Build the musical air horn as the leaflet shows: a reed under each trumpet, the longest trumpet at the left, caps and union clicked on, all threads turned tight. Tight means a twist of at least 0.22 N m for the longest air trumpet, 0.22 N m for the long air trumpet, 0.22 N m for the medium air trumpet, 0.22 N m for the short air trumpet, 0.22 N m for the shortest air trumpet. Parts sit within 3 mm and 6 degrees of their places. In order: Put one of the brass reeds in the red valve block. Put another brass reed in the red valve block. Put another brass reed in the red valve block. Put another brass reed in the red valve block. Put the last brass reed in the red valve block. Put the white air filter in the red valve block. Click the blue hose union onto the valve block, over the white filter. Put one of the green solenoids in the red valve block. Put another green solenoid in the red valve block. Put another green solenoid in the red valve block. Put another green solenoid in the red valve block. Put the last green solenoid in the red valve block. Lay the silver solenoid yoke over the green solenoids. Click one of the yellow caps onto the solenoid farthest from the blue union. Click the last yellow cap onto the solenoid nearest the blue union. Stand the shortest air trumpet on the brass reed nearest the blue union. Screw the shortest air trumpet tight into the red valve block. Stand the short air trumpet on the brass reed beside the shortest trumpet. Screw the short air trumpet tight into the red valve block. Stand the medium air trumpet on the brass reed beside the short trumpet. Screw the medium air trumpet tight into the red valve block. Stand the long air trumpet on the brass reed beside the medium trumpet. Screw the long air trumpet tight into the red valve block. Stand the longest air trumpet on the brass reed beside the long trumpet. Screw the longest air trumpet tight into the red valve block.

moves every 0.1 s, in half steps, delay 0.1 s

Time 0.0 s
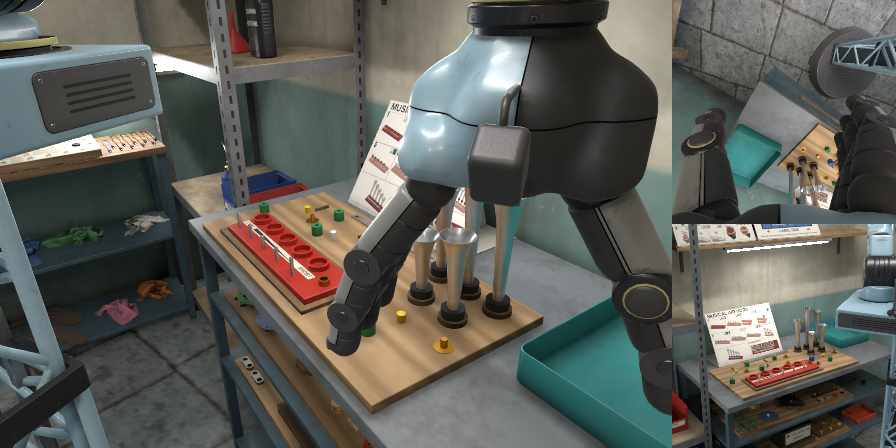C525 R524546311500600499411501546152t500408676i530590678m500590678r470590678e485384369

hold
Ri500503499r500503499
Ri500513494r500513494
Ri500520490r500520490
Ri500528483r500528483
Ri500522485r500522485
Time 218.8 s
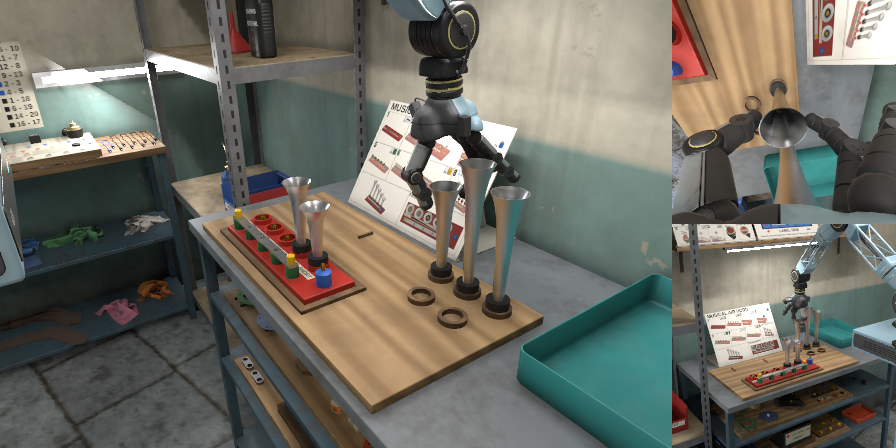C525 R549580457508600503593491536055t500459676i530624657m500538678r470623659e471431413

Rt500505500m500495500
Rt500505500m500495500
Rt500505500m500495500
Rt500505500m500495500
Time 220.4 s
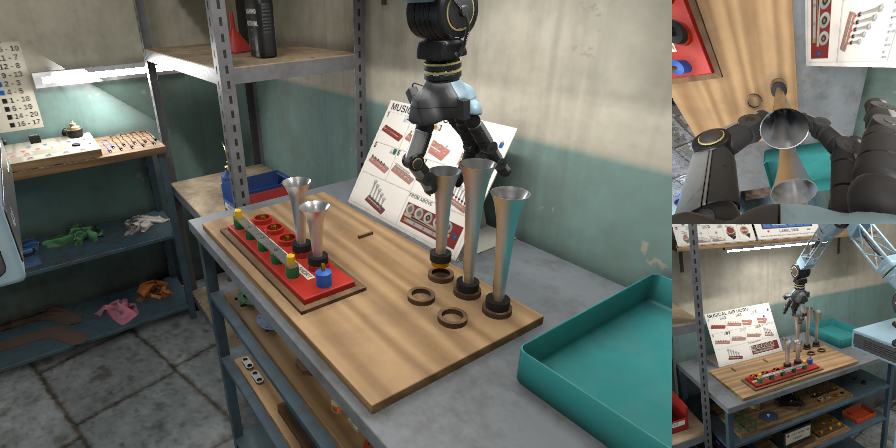C525 R546570459508600504591491539033t500470675i530607670m500526677r470607671e466425411

R430444537500478500500i500492504
R419452548498472500500
R412462556498468500500i500494503
R410468563500464502500i500494503
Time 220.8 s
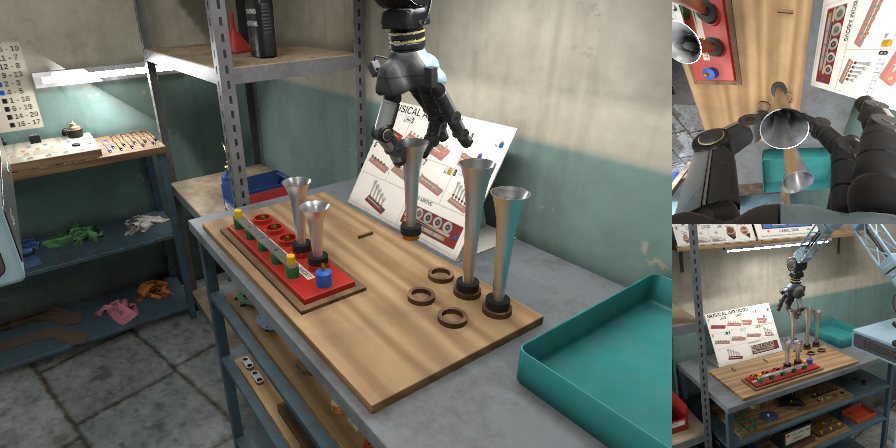C525 R532561467508600505584491554033t500470675i530600674m500526677r470603673e458417410

R410474563500462502500
R412478562500462502500
R408484561500462502500
R406486559500462500500
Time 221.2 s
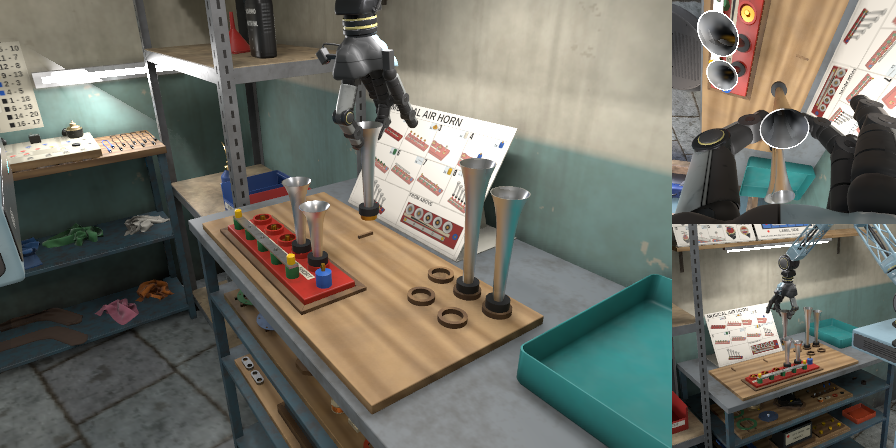C525 R511555482506600507563491577033t500470675i530595676m500526677r470603674e448411412

R401492551500462500500
R397498546500464502500
R396506536500466502500
R399516523500470502500
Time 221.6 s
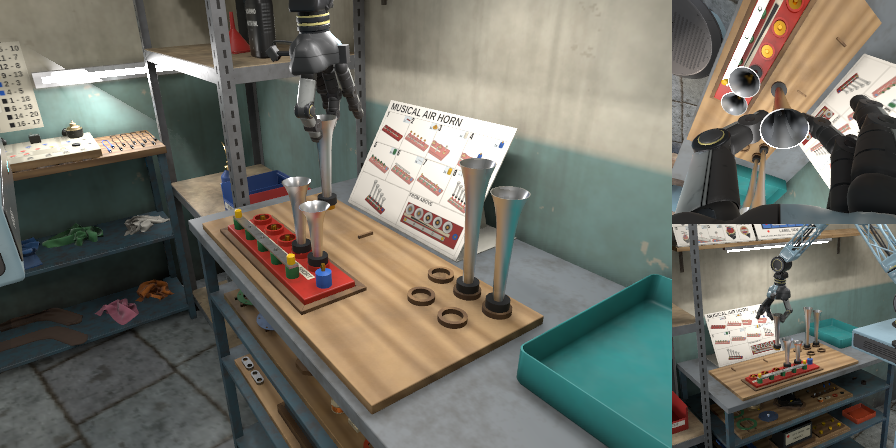C525 R489555492504600508540491591033t500470675i530595676m500526677r470603674e441408413

R409528513500476500500
R428536503500482500500
R450538500500486502500
R474532498500492502500
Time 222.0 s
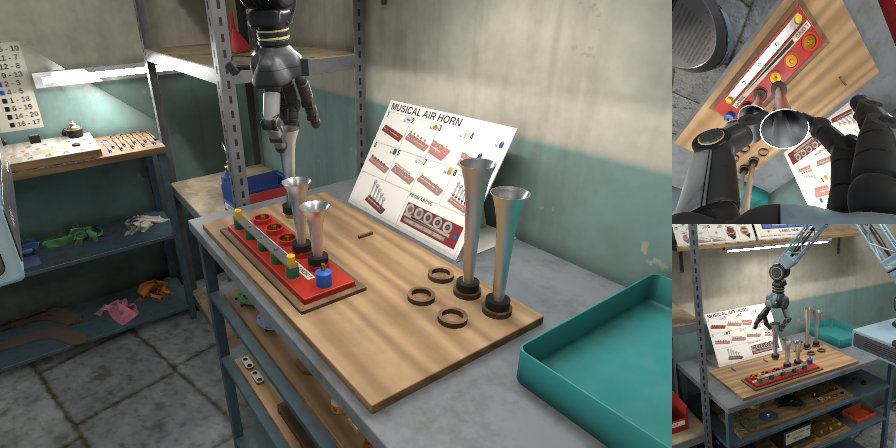C525 R473562494503600508526491596033t500470675i530595676m500526677r470603674e438408416

R490524497
R496518498500498500500
R500512500
R502512500
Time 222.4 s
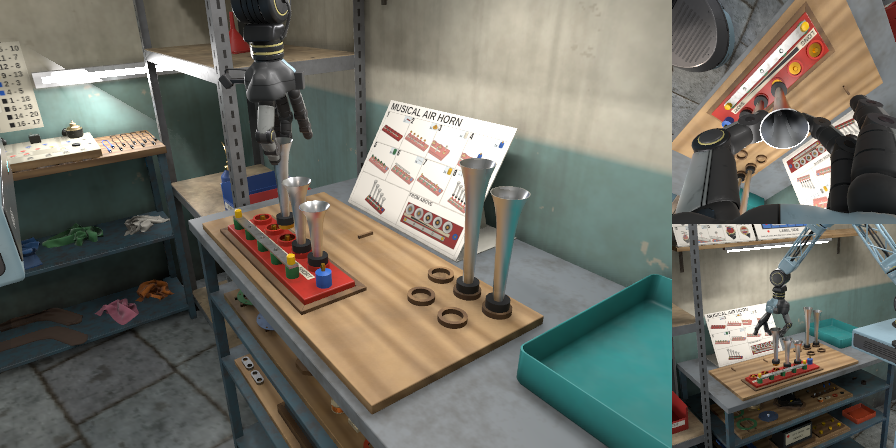C525 R471566494502600508524491597033t500470675i530595676m500526677r470603674e439410419

R502512498
R500512498
R500508500
R500504500
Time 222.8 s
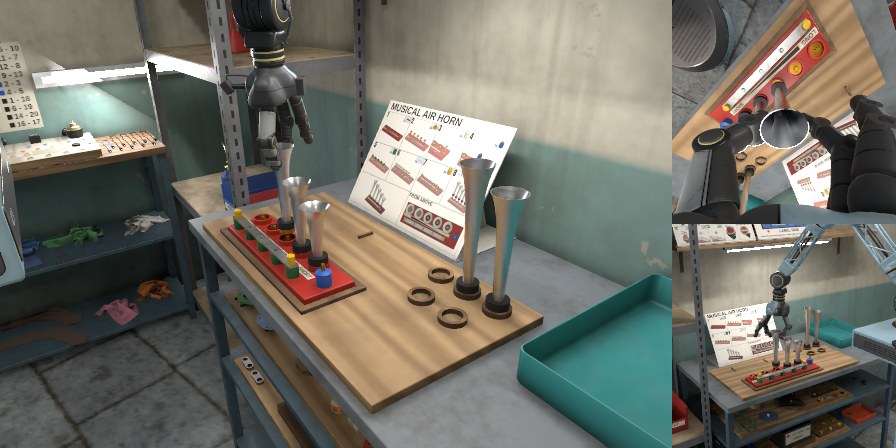C525 R472569493502600508524491597033t500470675i530595676m500526677r470603674e440411420

hold
hold
R500500498
R498502498
R498502498
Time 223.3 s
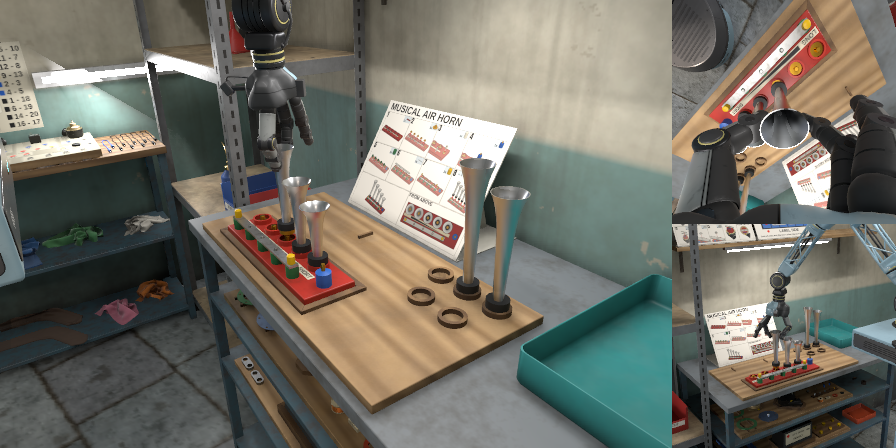C525 R472569493502600508524491597033t500470675i530595676m500526677r470603674e440412420

R500502498
R500502498
R500504498
R500504498
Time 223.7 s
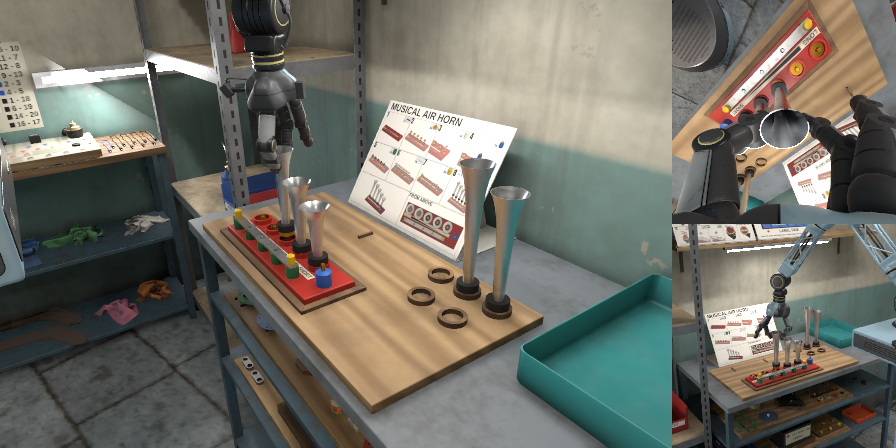C525 R471570493502600509524491597033t500470675i530595676m500526677r470603674e440412420

R500506498
R500504498
R500504500
R500502500
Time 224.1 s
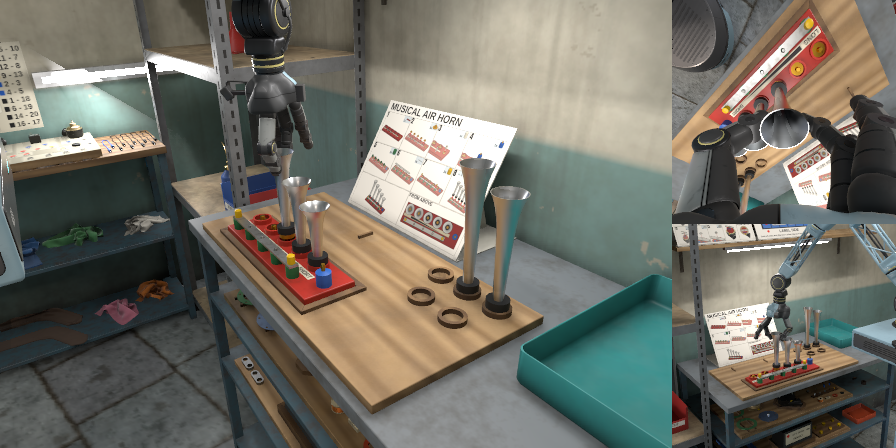C525 R471571493502600509524491597033t500470675i530595676m500526677r470603674e440412421

hold
hold
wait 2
R500502498
R500504498
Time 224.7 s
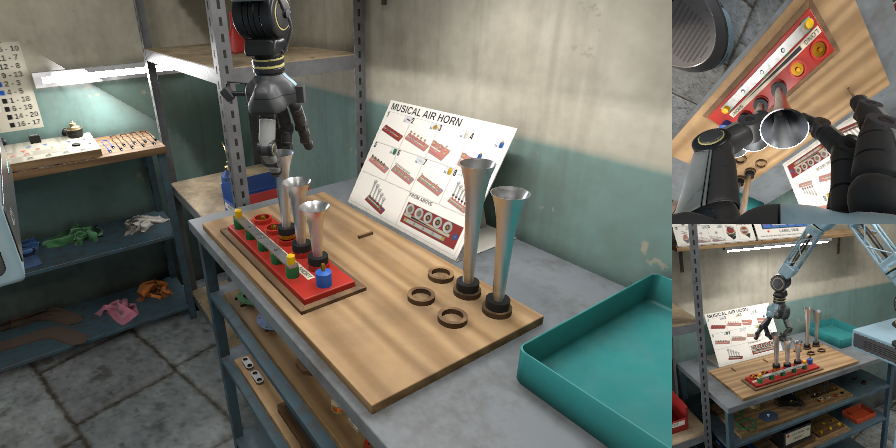C525 R471572493502600509524491597033t500470675i530595676m500526677r470603674e440413421

R500504500
R500504500
hold
hold
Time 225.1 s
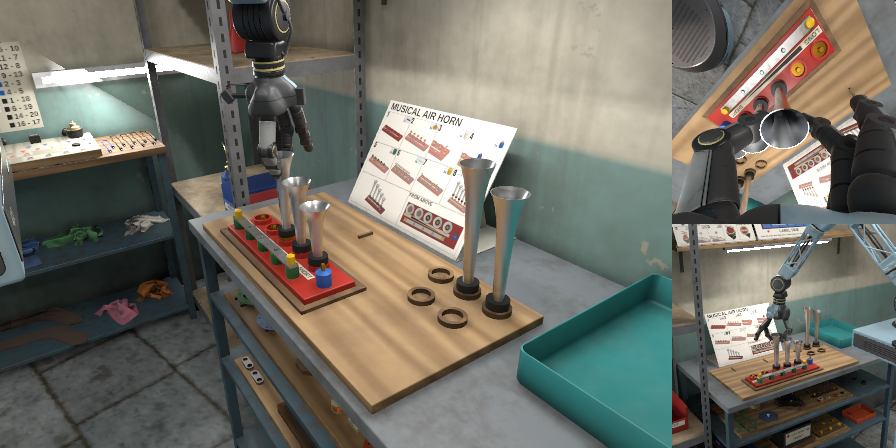C525 R471573493502600508524491597033t500470675i530595676m500526677r470603674e441413421

hold
R500502500
R500504500500504500500
R500504500500526500500
R500502500500552500500
R500502500500576500500
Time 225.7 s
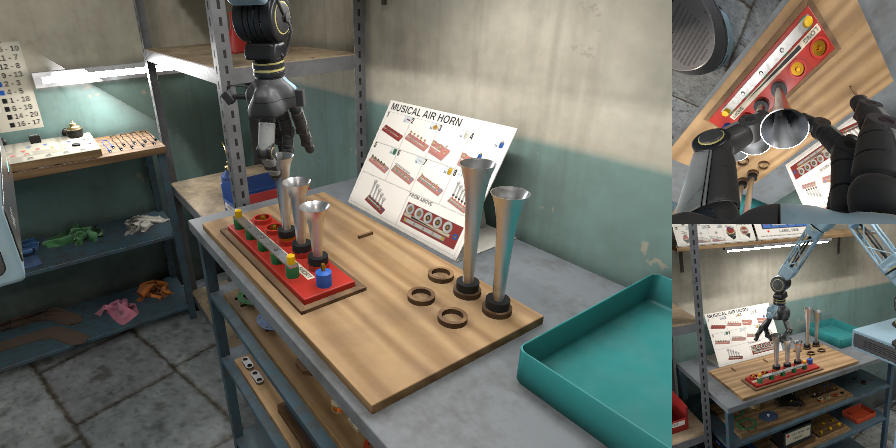C525 R471573493503600508536491593033t500471675i530595677m500527677r470603674e437413424

R500502500500592500500
R500502500498598498500
R500502500498600498500
R500502500498600498500
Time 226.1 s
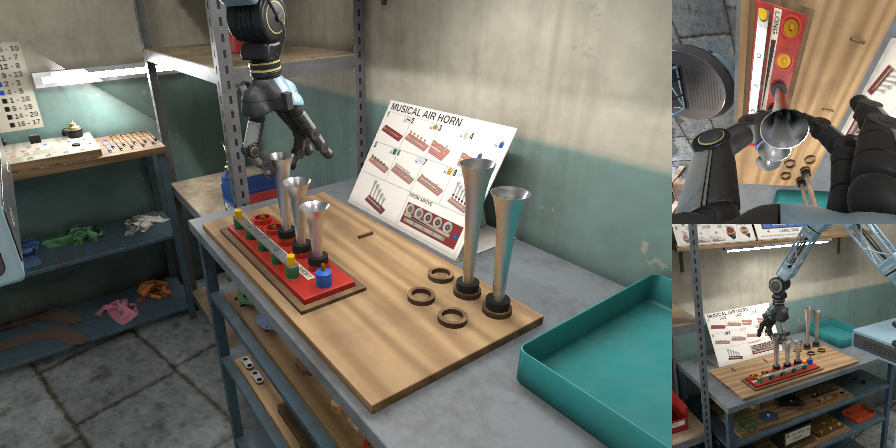C525 R471573493507600505586491550032t500471675i530595677m500526677r470603674e425414432

R500502500500602498500
R500502500500604498500
R502502500498604500500
R502500500498604500500
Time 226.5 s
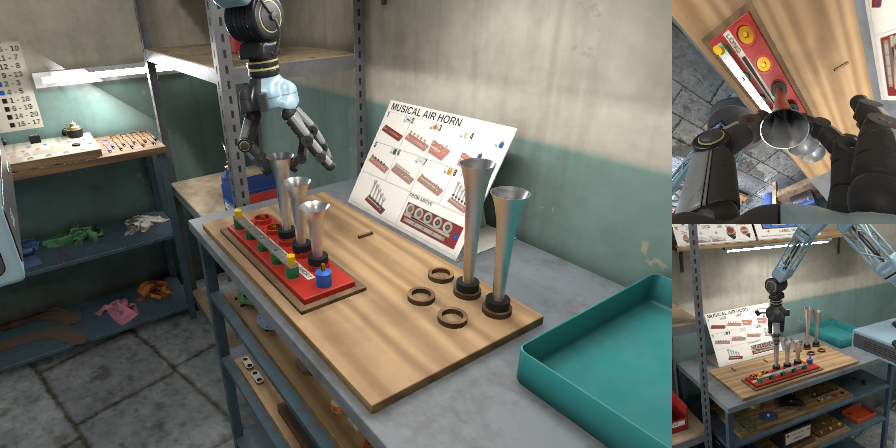C525 R471574493509600499599491486032t500471675i530595677m500526677r470603674e415416438

R502500500498604498500
R502500500500604498500
R502500500500602498500
R502500498500602500500
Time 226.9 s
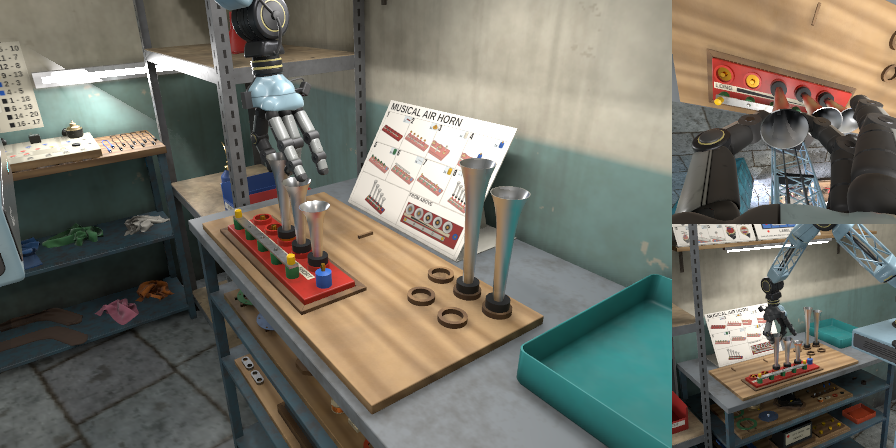C525 R471574493505600493553492415032t500471675i530595677m500526677r470603674e404423448

R502500500498604500500
R502500498498604500500
R502500498498602500500
R502500498500602500500
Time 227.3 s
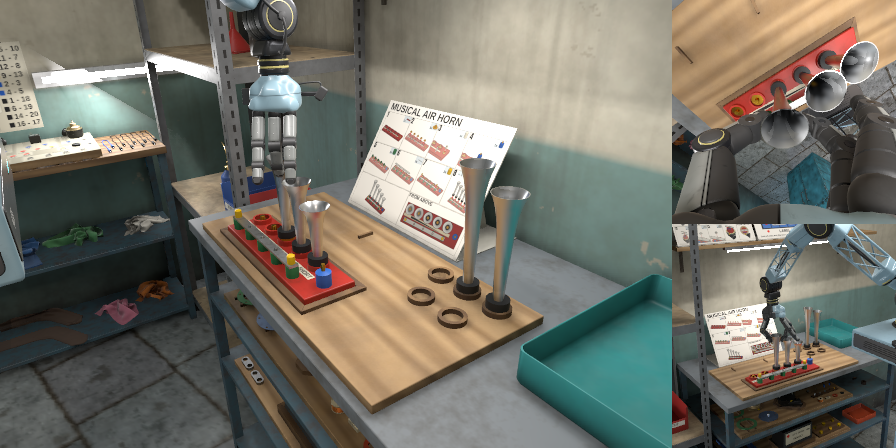C525 R471574493498600492479491403033t500471675i530595677m500526677r470603674e398429454

R502500498500602500500
R502500498498588500500
R502500498498570500500
R502500498500542500500
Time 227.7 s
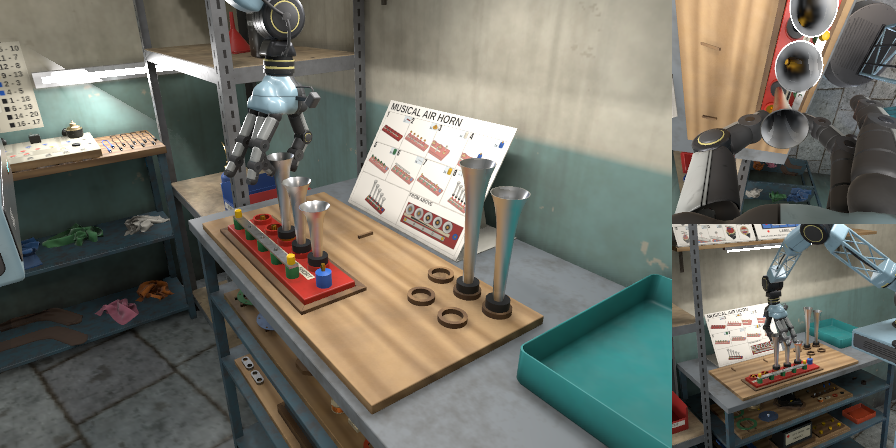C525 R471574493493600495422491438032t500471675i530595677m500527677r470603674e395433457

hold
hold
R500500498500496500500t500519494m500469488
R500500498500494500500t500508498m500486496r500502499
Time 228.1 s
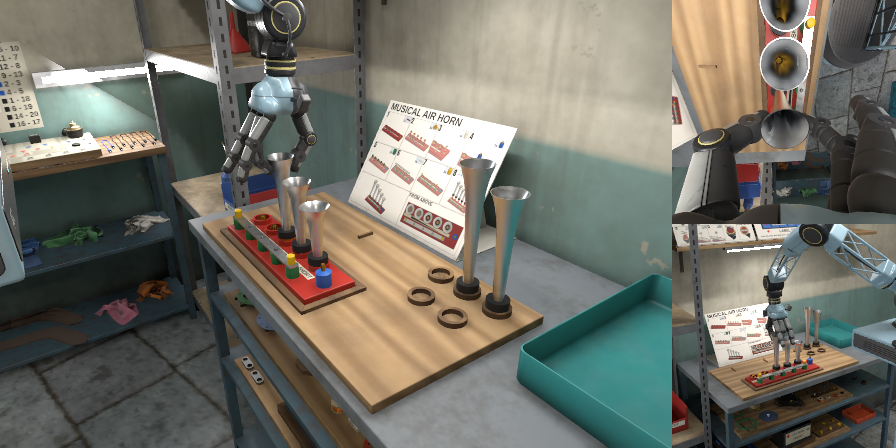C525 R471574493493600496415492449032t500471675i530595677m500527677r470603674e394433457

R500500498500494500500t500499500m500500501r500501500
Rm500501500
R500502500498496500500
R500502500500490500500t500500499m500500499r500499501
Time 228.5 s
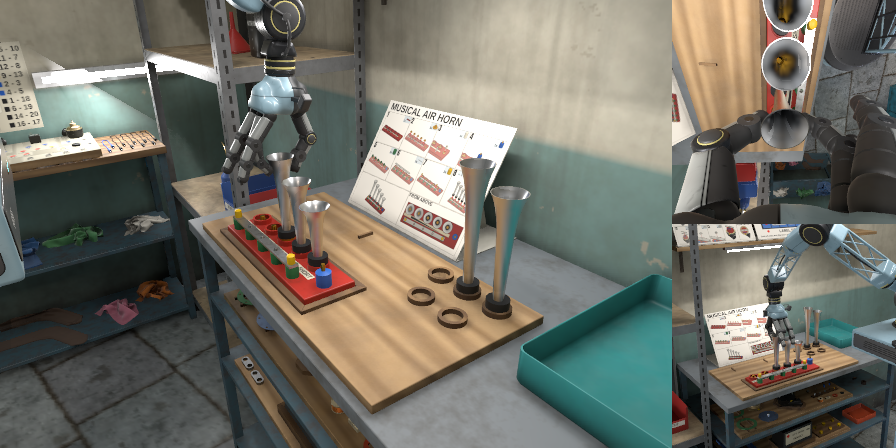C525 R471574493493600496416492446037t500469675i530595677m500529678r470603674e394433457

R500500500500466500500t500498500i500505497m500502500r500503498e502496498
R500496498500438500500t500493500i500511494m500507500r500508495
R500496498500414500500t500488501i500518490m500512500r500512492
R500494500500402500500t500487501i500520488m500509500r500515489
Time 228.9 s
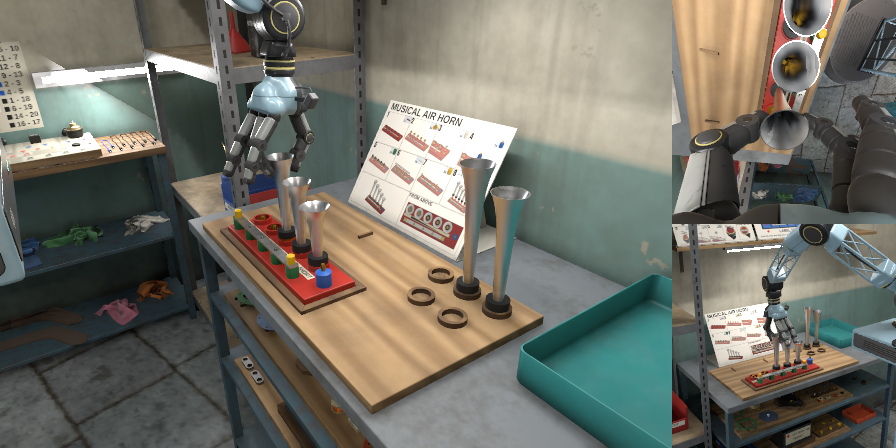C525 R471574493495600493438491422045t500465675i530602673m500533678r470608670e396431455

R502494498502396500500t500494500i500517488m500504500r500511491
R500492500504396500500t500499500i500511491r500510492
R500492498504398502500r500505496
R500492498504400502500i500505496r500505496
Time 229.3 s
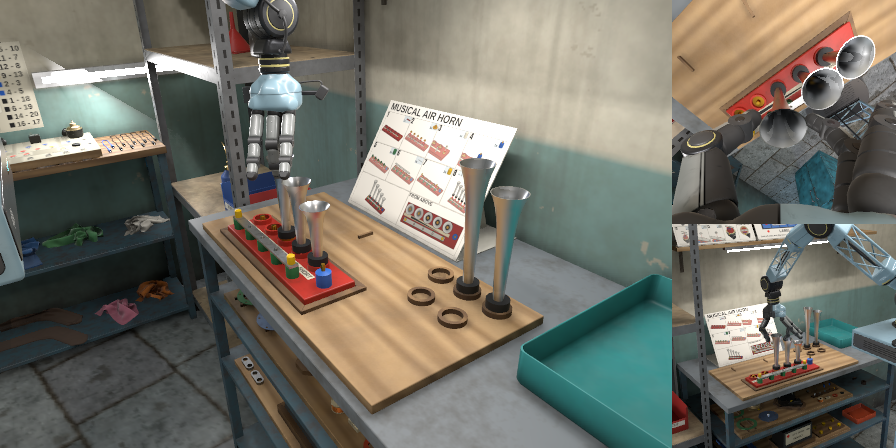C525 R472572493501600493510493401059t500457675i530619662m500539678r470619662e402424449

R500494500504402502500r500504496
R500494500504402504500r500503497
R500494498504402504500i500504496r500503497
R502494498504402506500r500505496
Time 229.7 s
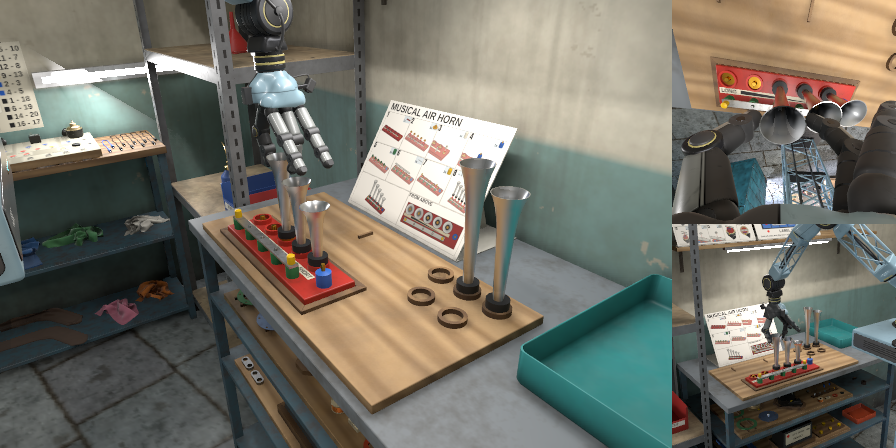C525 R472571493503600497574496433058t500458676i530622659m500539678r470621660e412417441

R500496500502402506500i500503497
R502498502502402506500i500505496r500503497
R500500502502400504500
R500500502500398504500i500503497
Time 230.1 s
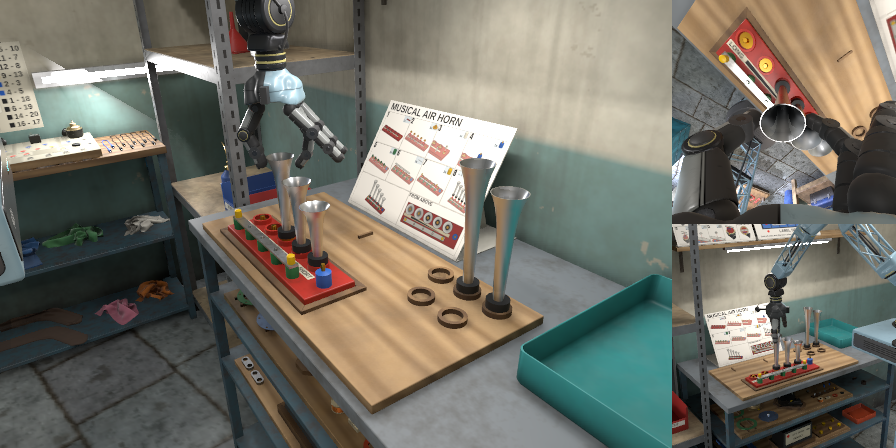C525 R472571493501600500600499501058t500458676i530624658m500539678r470625657e423414434

R500498500500396502500
R500498502500396502500
R498500500500396502500
R498500500500398502500
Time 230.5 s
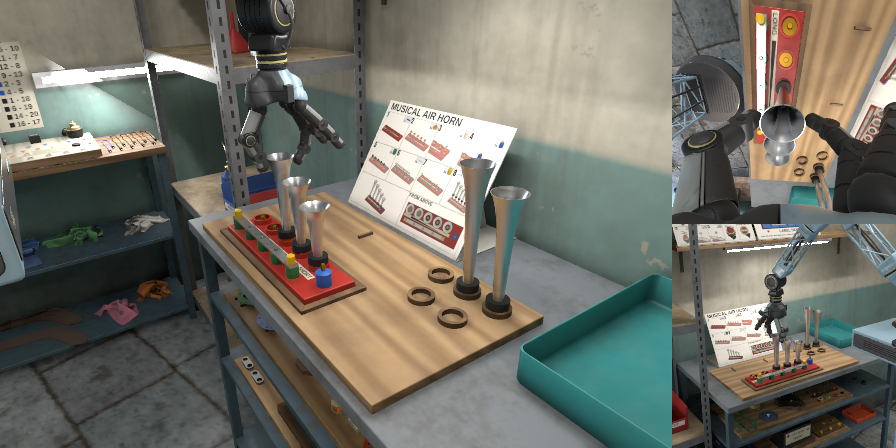C525 R472571493500600500570500571058t500458676i530625656m500539678r470625656e433414428

R498500500500398502500
R500500500500396502500e536502477
R500500500502396502500
R498500500502396500500
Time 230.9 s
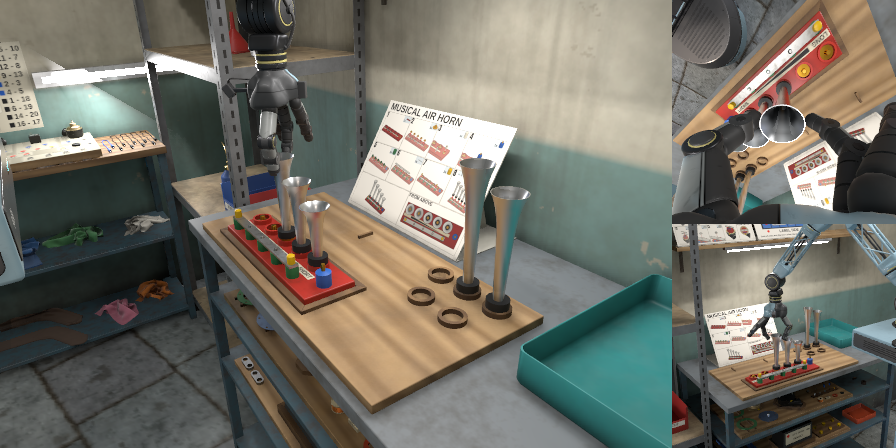C525 R471571493500600500500500600058t500458676i530625656m500539678r470625656e441415423

R498500498500396500500
R498500498500396500500
R498500498500398502500
R500500498500398502500
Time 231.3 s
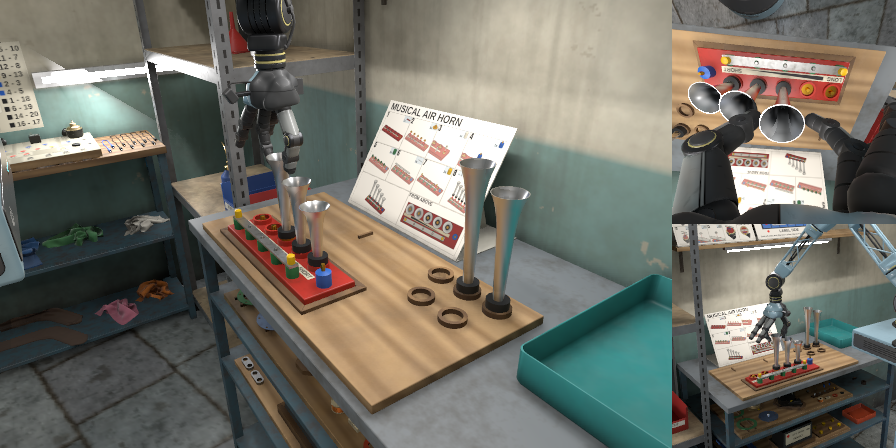C525 R471571493501600500437500578058t500458676i530625656m500539678r470625656e448416419

R500500498500398502500
R500500498500400500500
R500500498500406500500
R500500498502414502500
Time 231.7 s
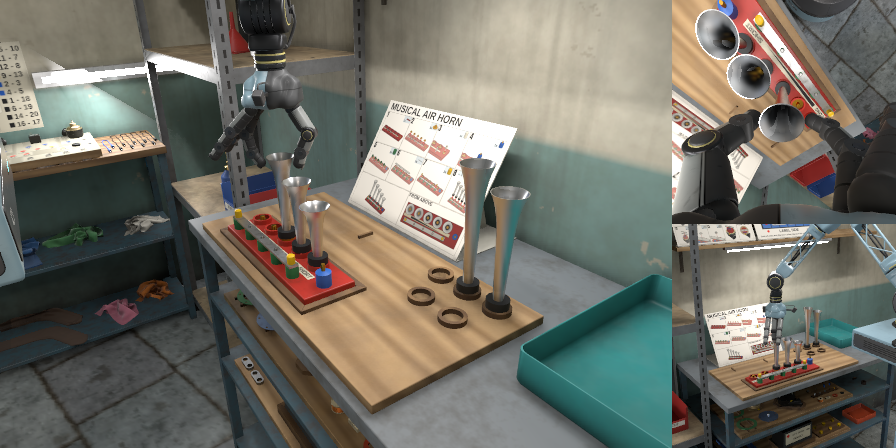C525 R471571493500600500400500504058t500458676i530625656m500539678r470625656e459419412

R500500498502436502500
R500500498500470500500
hold
hold
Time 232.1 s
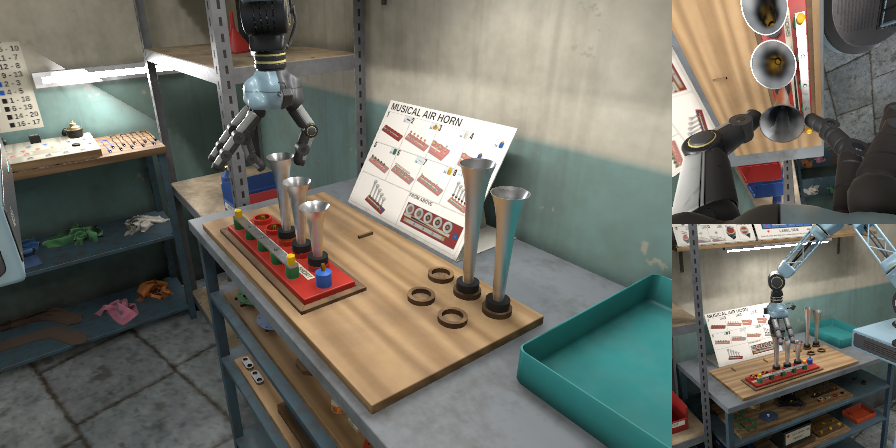C525 R471571493500600500406500466058t500458676i530625656m500539678r470625656e463421410

hold
R502500498500504500500t500503500m500497500
Rt500505500m500496500
R500500500500504500500m500496500
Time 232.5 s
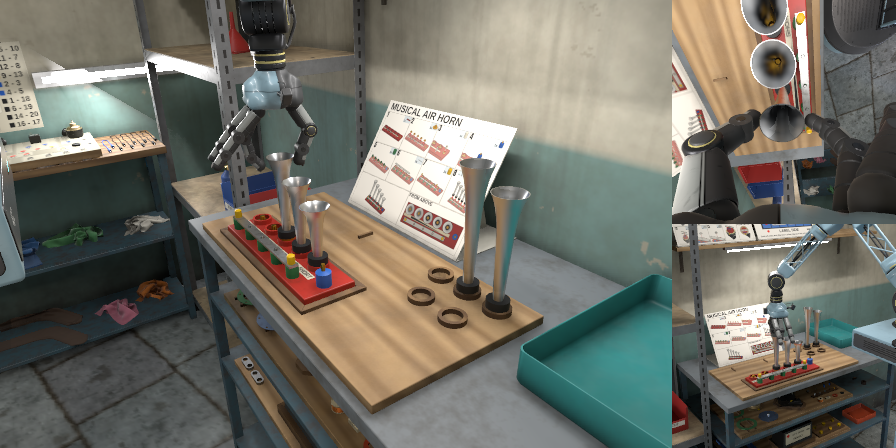C525 R471571492500600500405500468057t500458676i530625656m500539678r470625656e463421410

Rt500505500m500496500
R500500500500502500500t500505500m500496500
R500500500500502500500t500499500m500496500
R498500500500502500500m500496500
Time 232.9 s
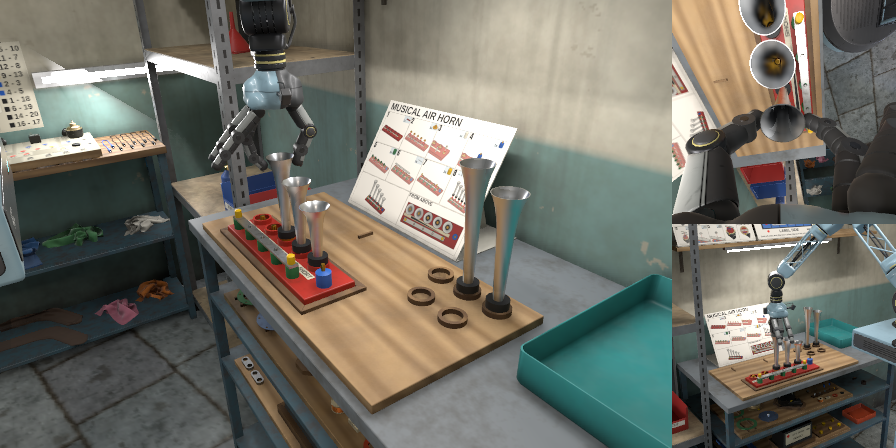C525 R471571493500600500405500470047t500463676i530625656m500533678r470625656e463421410

R498500498500506500500m500496500
R500498500500524500500m500496500
R500498500500548500500m500496500
R500500502500574500500t500502500i500499501m500498500r500499501
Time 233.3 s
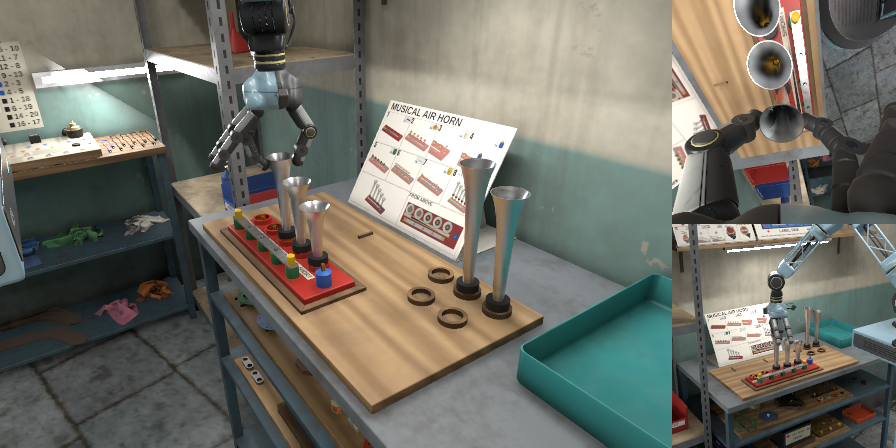C525 R471571493500600500402500482046t500461676i530625656m500530678r470625656e461420411

R500500502500592500500t500507499i500495504m500491498r500495504
R500500502500600500500t500512498i500493506m500485495r500493506
R500500502500602500500t500512497i500493506m500483494r500493506
R502498502500602498500t500512497i500492506m500482494r500492506
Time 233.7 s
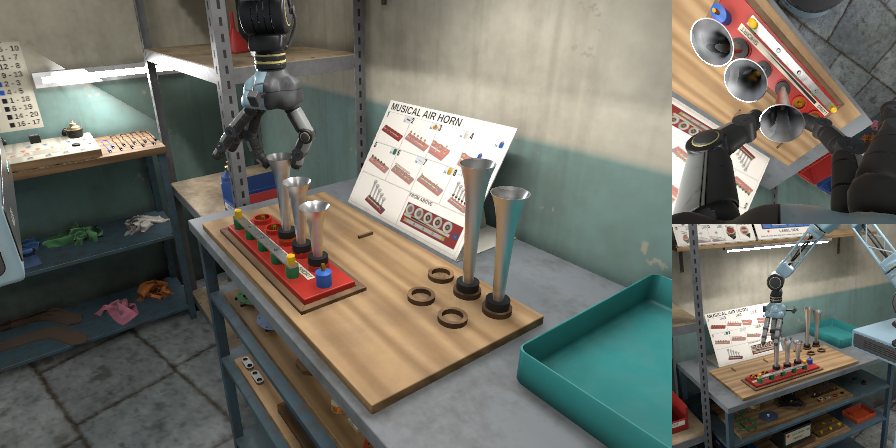C525 R471571493500600500412500548043t500463676i530620661m500529678r470620661e452417417

R502498502498602498500i500492506r500492506
R502498500498602500500i500492506r500492506
R502498500500604500500i500492505r500492505
R502498500500606498500i500492505r500492505
